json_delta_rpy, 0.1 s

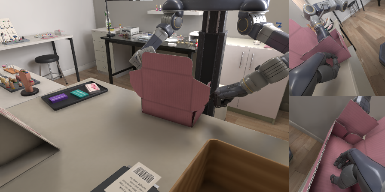R 513 -61 800, -6 -11 -99, 27 96 -13, 26, tips 15 27 124, 21 67 125, 4 68 125, -13 68 122, -27 69 109. L 517 175 834, 0 -12 -99, -3 99 -12, 0, tips 33 -78 94, 28 -109 122, 5 -40 64, -10 -38 59, -22 -37 54. Base. Camera 1247 236 1242, -78 -43 -45, -47 88 -2

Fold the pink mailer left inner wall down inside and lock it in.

{"right": {"position": {"x": 0.2, "y": -0.3, "z": -0.1}, "grip": 0.33}, "left": {"position": {"x": -0.3, "y": -0.6, "z": 0.3}, "rotation": {"roll": 0.0, "pitch": 0.1, "yaw": -0.1}, "index": {"index_x": 0.0, "index_y": -1.1, "index_z": 0.0}}}
